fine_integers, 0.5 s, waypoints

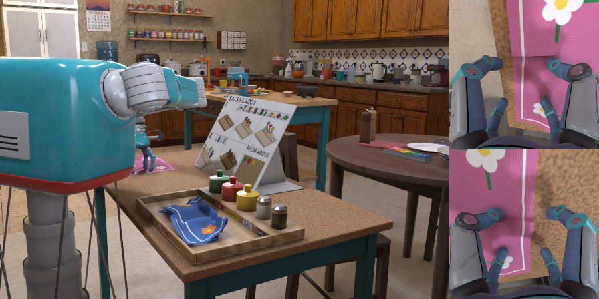R 429 18 797, -9 -10 -99, -99 -11 11, 77, tips 0 -45 123, 45 0 123, 0 45 123, -44 0 123. L 571 199 798, 8 13 -99, 13 -98 -12, 76, tips 0 45 124, 45 0 123, 0 -45 123, -45 0 123. Base. Camera -763 -838 1183, 89 39 -21, 41 -91 1
42890,1774,79663,22463,-19932,-51,7651,0,-4484,12287,4498,0,12308,0,4508,12308,-4444,0,12308,57063,19861,79800,-30057,-1887,-1323,7645,0,4499,12354,4484,0,12298,0,-4485,12312,-4491,0,12326,0,0,0

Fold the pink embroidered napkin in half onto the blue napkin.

42634,2409,79202,22536,-19801,-212,6180,0,-3760,12195,3587,0,12216,0,3600,12215,-3622,0,12204,56508,19945,79463,-29992,-1847,-1260,6076,0,3751,12291,3531,0,12208,0,-3478,12220,-3502,0,12235,-5,3,-7
